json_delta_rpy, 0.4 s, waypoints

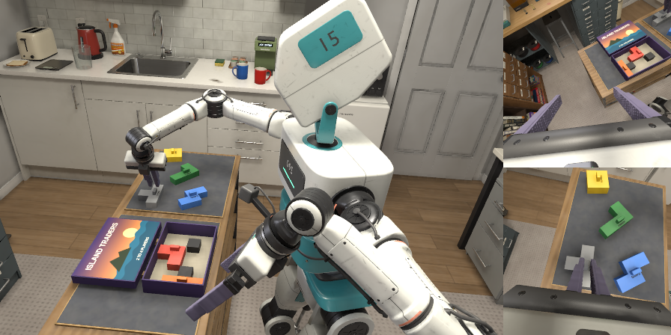R 521 -394 82, -10 -42 -90, -97 23 0, 15. L 386 313 301, 54 -24 -81, -55 -83 -13, 128. Base. Camera 441 796 854, -20 -83 -51, -98 20 5

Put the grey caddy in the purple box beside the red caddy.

{"right": {"position": {"x": -0.2, "y": 0.4, "z": -31.4}, "grip": 0.22}, "left": {"position": {"x": 0.1, "y": 0.1, "z": -0.1}}}
